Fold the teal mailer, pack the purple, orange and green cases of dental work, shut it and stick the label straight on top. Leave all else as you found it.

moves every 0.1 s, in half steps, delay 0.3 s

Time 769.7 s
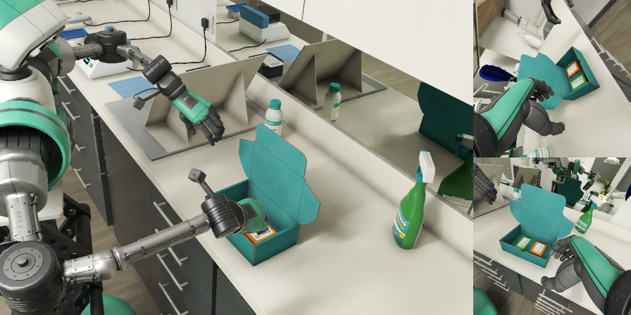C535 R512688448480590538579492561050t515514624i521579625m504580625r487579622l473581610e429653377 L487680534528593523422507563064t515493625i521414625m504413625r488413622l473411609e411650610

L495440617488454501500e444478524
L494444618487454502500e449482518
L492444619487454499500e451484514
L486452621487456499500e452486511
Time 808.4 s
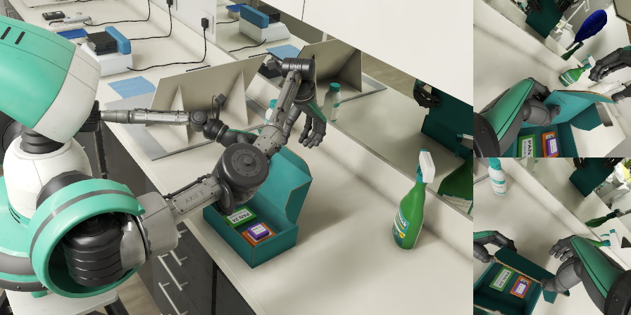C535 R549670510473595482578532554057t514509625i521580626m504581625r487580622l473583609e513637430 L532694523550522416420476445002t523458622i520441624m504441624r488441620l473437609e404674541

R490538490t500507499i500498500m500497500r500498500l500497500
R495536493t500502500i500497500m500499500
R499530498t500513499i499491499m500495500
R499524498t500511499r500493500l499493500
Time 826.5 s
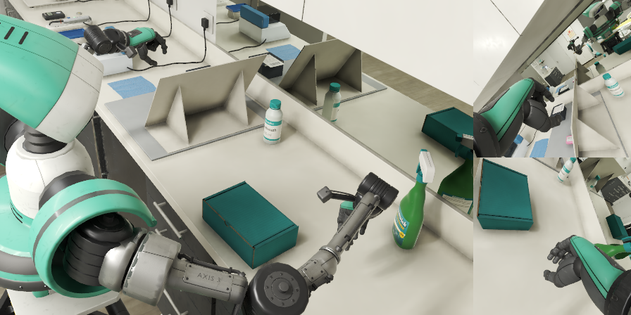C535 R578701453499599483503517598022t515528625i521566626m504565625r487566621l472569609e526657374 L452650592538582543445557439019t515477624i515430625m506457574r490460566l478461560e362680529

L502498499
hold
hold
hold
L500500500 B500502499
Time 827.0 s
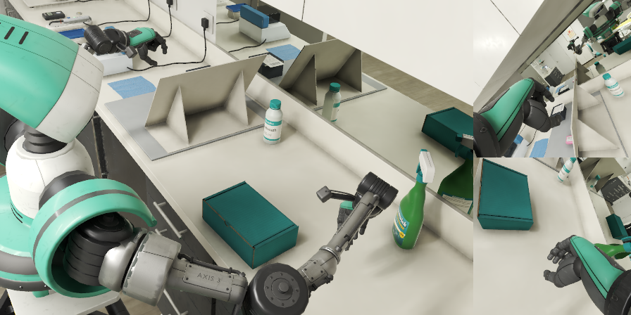C535 R578700452499599483503517598022t515528625i521566626m504565625r487566621l472569609e526657374 L452650591538582543445557439019t515477624i515430625m506457574r490460566l478461560e362680529

B499506496
B499513492
B498521488
B497528484
B497533480
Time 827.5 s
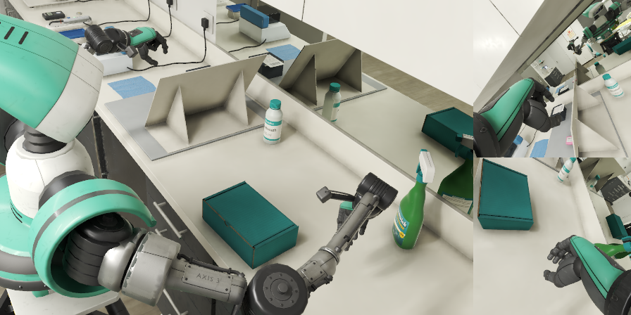C535 R577701452498599483504517598022t515528625i521566626m504565625r487566621l472569609e525657374 L453649592538582543445557440019t515477624i515430625m506457574r490460566l478461560e362680531

B497538477
B496543474
B496547472
B496551470
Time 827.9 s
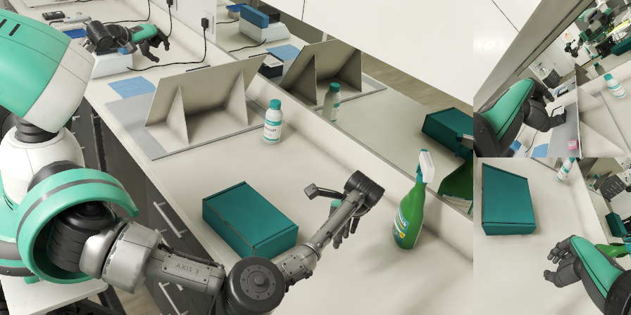C535 R571700454498599483508517598022t515528625i521566626m504565625r487566621l472569609e516657379 L453649599540582541442557442019t515477624i515430625m506457574r490460566l478461560e360680542

B496553469
B496554468
B496554468
B496553468
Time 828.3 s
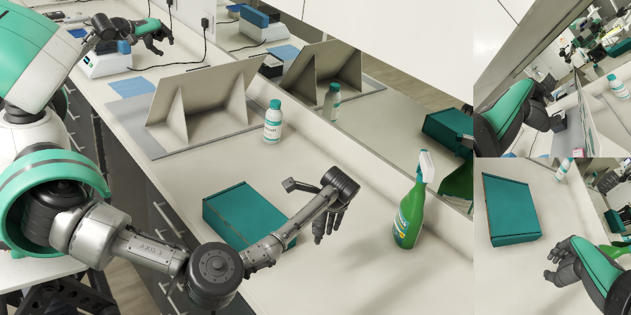C535 R560700457496599483516517597022t515528625i521566626m504565625r487566621l472569609e499657387 L455649612543582538437557447019t515477624i515430625m506457574r490460566l478461560e357680563

B496550470
B496547472
B496544474
B497540476
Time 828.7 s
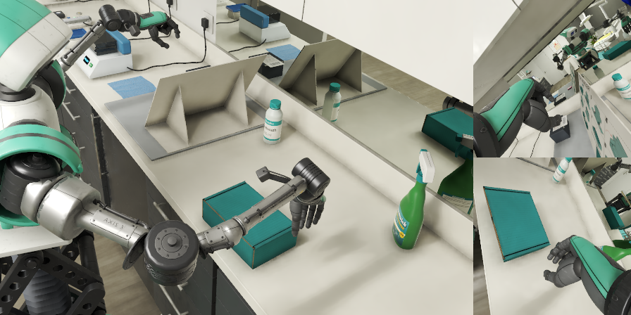C535 R548700463495599484526517595022t515528625i521566626m504565625r487566621l472569609e480657398 L458650627547582533433557454019t515477624i515430625m506457574r490460566l478461560e356680588

B497534479
B498528483
B498522487
B498515491
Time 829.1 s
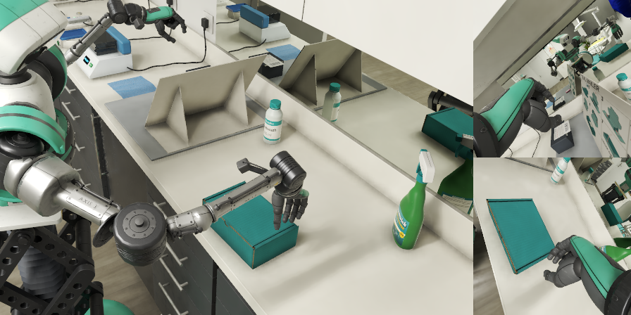C535 R538700468494598484533517593022t515528625i521566626m504565625r487566621l472569609e466657409 L462650639550582529429557459019t515477624i515430625m506457574r490460566l478461560e358680608

B499507496
hold
R501502494500500500500
hold
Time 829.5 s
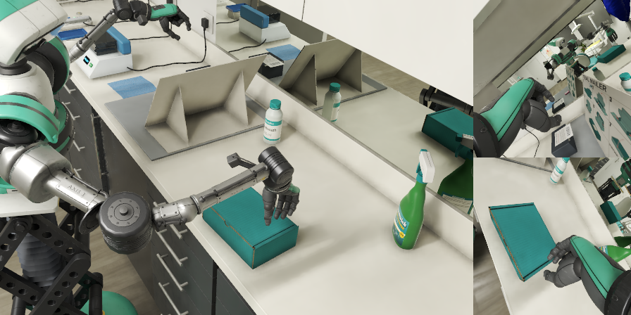C535 R534700471493598484537517591022t515528625i521566626m504565625r487566621l472569609e459657415 L465650645551582527427557462019t515477624i515430625m506457574r490460566l478461560e359680618

hold
hold
L504542531500498500500
L512584557501494497500
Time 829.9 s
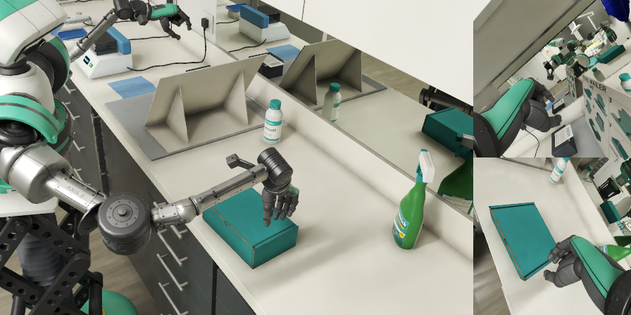C535 R534701470493598484537517591022t515528625i521566626m504565625r487566621l472569609e458657415 L466649644551582527427557462019t515477624i515430625m506457574r490460566l478461560e359680618

L516604566501494497500
L515602567502494499500
L515602567502494499500
L514600566501494497500
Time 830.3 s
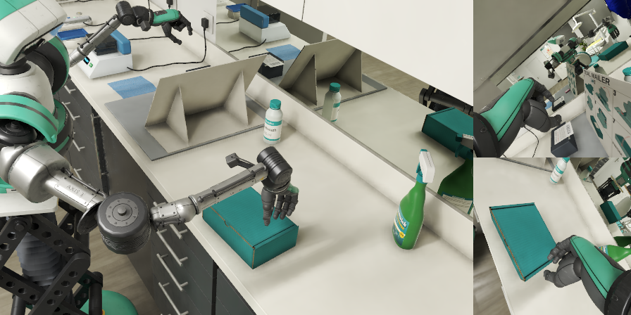C535 R534700471493598484537517591022t515528625i521566626m504565625r487566621l472569609e459657415 L467658651551582528428558461019t515477624i515430625m506457574r490460566l478461560e358684615

L512598564501494497500
L513592561502494496500
L512578553503494498500
L507560539502496499500
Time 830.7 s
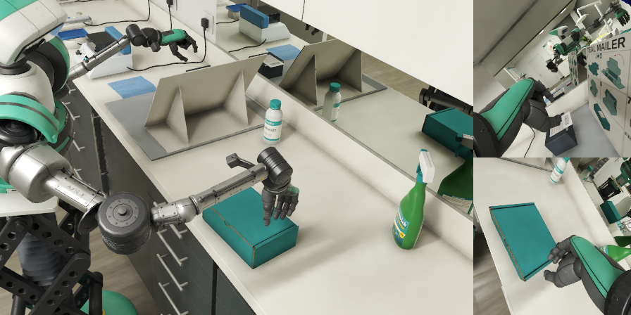C535 R534700471493598484537517591022t515528625i521566626m504565625r487566621l472569609e459657415 L470681666550581530431559458019t515477624i515430625m506457574r490460566l478461560e358689611

L505530521
L500508507
L498500501500498500500
L499498498
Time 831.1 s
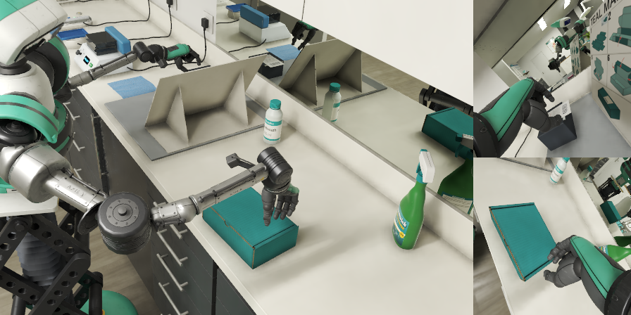C535 R534700471493598484537517591022t515528625i521566626m504565625r487566621l472569609e459657415 L473698677550580533433560456019t515477624i515430625m506457574r490460566l478461560e360691609

hold
hold
hold
L500520500510500486500t500497500i500503500
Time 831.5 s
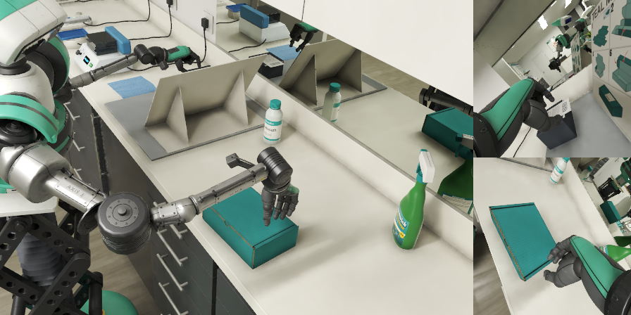C535 R534700471493598484537517591022t515528625i521566626m504565625r487566621l472569609e459657415 L473699678550580533434560456019t515477624i515430625m506457574r490460566l478461560e361692609

L500540500520502469500t500492499i500507499m500500498r500500498l501500498
L500550500524502464500t500497500i500502500m500500499r500499500l501500500
L501548502524500464500t500501500i499499500m500500501r500500501
L506548505524500464500m500500501r500500501l500500501
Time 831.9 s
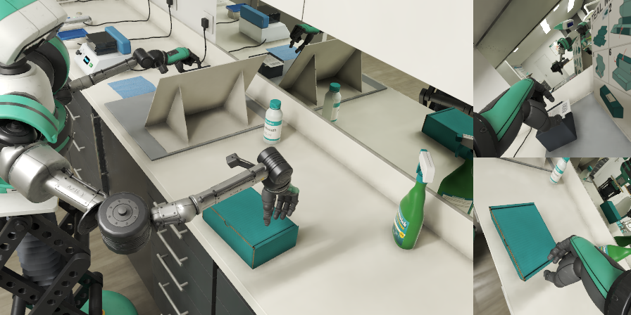C535 R534700471493598484537517591022t515528625i521566626m504565625r487566621l472569609e459657415 L473702678556574537438567459017t515476624i515431626m506457574r490460566l478461560e361693608

L514544510522500465500
L530532518514500478500
L544520528
L544508528
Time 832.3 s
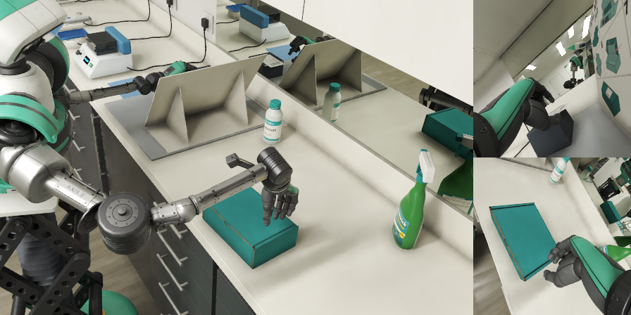C535 R534700471493598484537517591022t515528625i521566626m504565625r487566621l472569609e459657415 L475711679573549548459587473015t515475624i515432625m506457574r490460566l479461559e360697603

L535502522t500497500i500503500
L519500514t500495500i500505500
Lt500495500i500505500
Lt500495500i501506500
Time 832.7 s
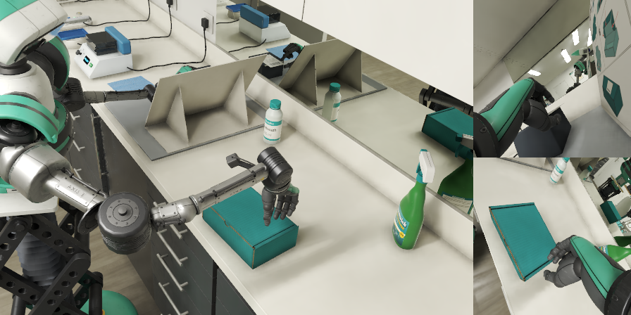C535 R534701471493598484537517591022t515528625i521566626m504565625r487566621l472569609e459657415 L484715685576542550465591477016t515475624i515431625m506457574r490460566l479461560e373695607

Lt500496500i501506500
Lt500496500i501506500
Lt500496500i500506500
Lt500496500i500505500
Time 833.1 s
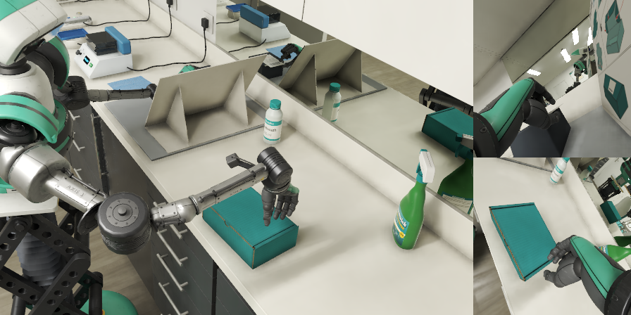C535 R534700471493598484537517591022t515528625i521566626m504565625r487566621l472569609e459657415 L485715686576543550464590477007t515469624i515438626m506457574r490460566l479461560e376693608

Lt500496500i501506500
Lt500496500i501506500
Lt500496500
Lt500495500i500502499
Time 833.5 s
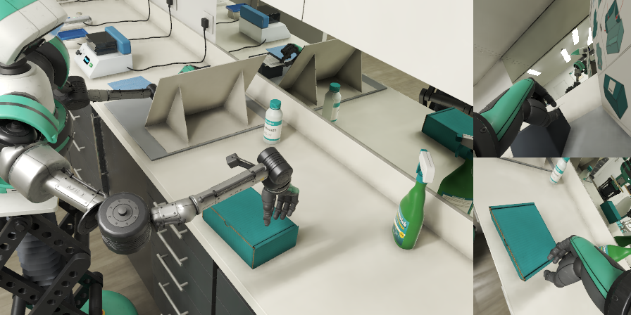C535 R534700471493598484537517591022t515528625i521566626m504565625r487566621l472569609e459657415 L485715686576543550464590477000t515465624i516444626m506457574r490460566l479461560e376694608

Lt500497499i500504499
L500500500t500492497i501508497m500500498r500500498l500500498
Lt501491496i502510496m500500497r500500497l501500497
Lt501491497m500500497r500500497
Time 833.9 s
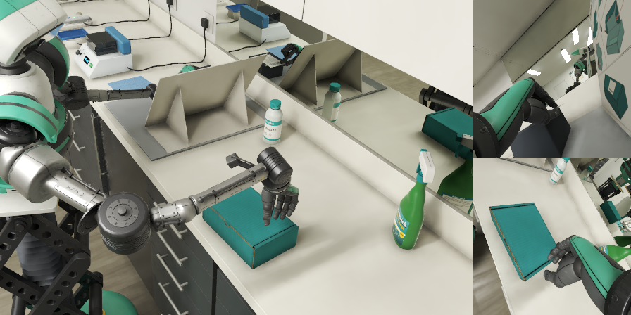C535 R534700471493598484537517591022t515528625i521566626m504565625r487566621l472569609e459657415 L485714686576543550464590477000t515462625i517448626m506457574r490460566l479461560e376694608

Lm500500497r500500497l501499497
Lm500500497r500500497
Lm500500497r500500497l500500498
L500498500499500498500m500500497r500500497l500500498
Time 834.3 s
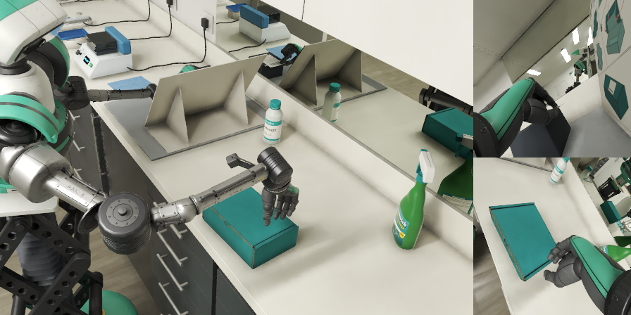C535 R534700471493598484537517591022t515528625i521566626m504565625r487566621l472569609e459657415 L485714686576543550464590477000t515461624i517448625m506457571r490460563l479461557e376694608

L498486501489500491500m500500497l500500498
L497472502477500484500m500500497r500499497l500499498
L495460506469500480500
L491448508467500477500m500499497l500499498
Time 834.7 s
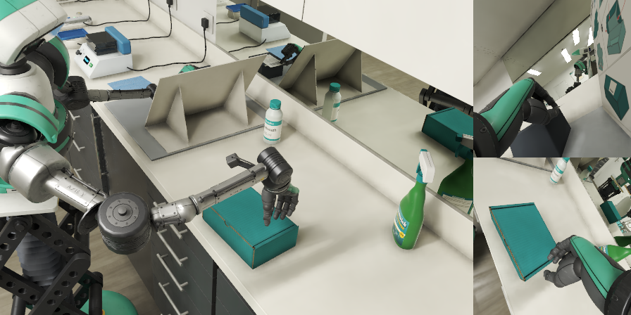C535 R534700471493598484537517591022t515528625i521566626m504565625r487566621l472569609e459657415 L485714686576542549466591475000t515460624i517449625m506457567r490460560l479460554e377694608

L488440511465500478500r499499499
L491432511465500478500
L494428509473498482500
L498430504481498486500r500499499l500499500
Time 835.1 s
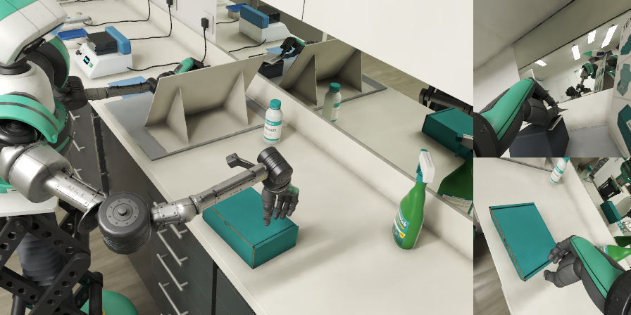C535 R534700471493598484537517591022t515528625i521566626m504565625r487566621l472569609e459657415 L484705687583540539479587455000t515460624i517449625m506456564r491459557l479459552e374694608

L500456500490500492500
L500484500
hold
hold
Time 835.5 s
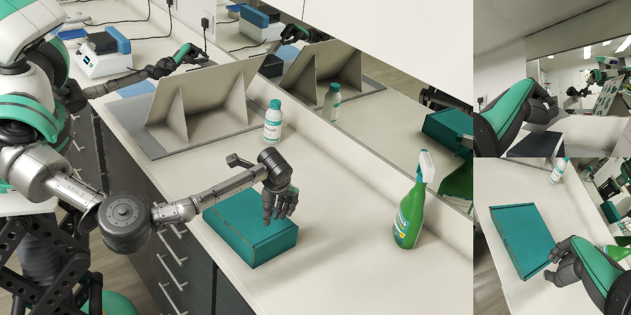C535 R534700471493598484537517591022t515528625i521566626m504565625r487566621l472569609e459657415 L483690688587537532490579439000t515460624i517449625m506456563r490458556l478458551e373696606

L494456477
L487410456
L478392447
L477392448
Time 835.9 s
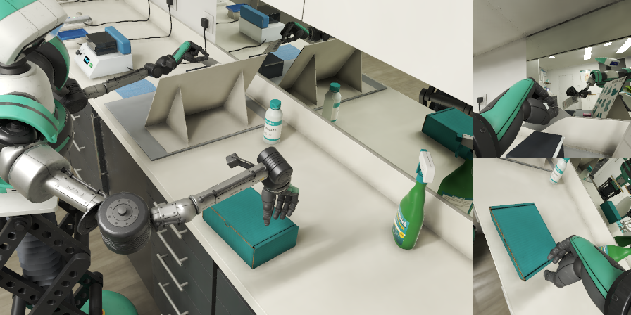C535 R534700471493598484537517591022t515528625i521566626m504565625r487566621l472569609e459657415 L483689688587537532489578439000t515460624i517449625m506456563r490458556l478458551e374696606

L479394451e533514467
L480396453e532506480
L482398449e536500485
L487400441e540496487
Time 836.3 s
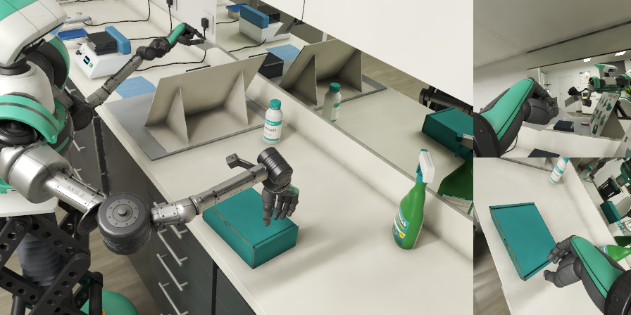C535 R534700470493598484537517591022t515528625i521566626m504565625r487566621l472569609e459657415 L479666677587537532490579439000t515460624i517449625m506456563r490458556l478458551e380704594

L495410426t502492497i501509497m500499500r500499499e544496482
L505426412
L516448399500502500500
L524464394500506500500e516506477
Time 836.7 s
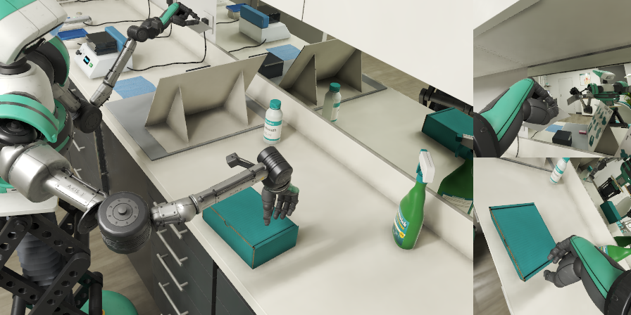C535 R534700471493598484537517591022t515528625i521566626m504565625r487566621l472569609e459657415 L475644665587536532490579439000t515460624i517449625m506455563r490458556l478458551e388704590

L530478392500516500500e494506495
L533486395500528500500
L533486395500534500500
L533488393500534500500
